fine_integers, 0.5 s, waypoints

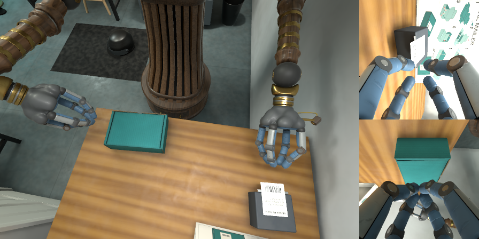R 701 -135 977, -5 64 -77, -75 48 45, 7, tips 0 -13 179, 13 0 179, 0 14 179, -13 0 179. L 731 510 928, 91 5 -41, 25 72 65, 30, tips 0 25 179, 25 0 178, 0 -25 179, -25 0 179. Base. Camera 881 234 1531, -38 -10 -92, -17 98 -4
70133,-13536,97717,-11547,24944,9368,707,0,-1314,17915,1332,-25,17905,6,1353,17934,-1327,-9,17891,73139,50982,92769,7258,18961,5372,3024,0,2503,17905,2500,-9,17845,8,-2481,17861,-2496,-1,17869,0,0,0

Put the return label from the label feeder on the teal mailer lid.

70161,-13521,97696,-11542,24937,9383,584,0,-1227,17875,1313,-35,17917,-71,1285,17869,-1308,-14,17896,77979,51190,88240,7194,19001,5390,3090,0,2517,17909,2531,-9,17860,8,-2554,17861,-2527,-1,17883,-7,2,-3
